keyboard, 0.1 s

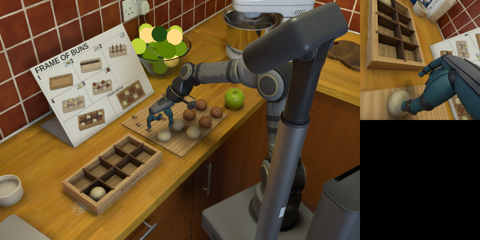R -67 845 1002, -1 100 0, -99 -1 -12, 38, tips 12 5 105, 12 74 106, 5 37 62. Base. Camera 927, 0 63 77, 100 0 0

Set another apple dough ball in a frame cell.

> d1 w1 x1
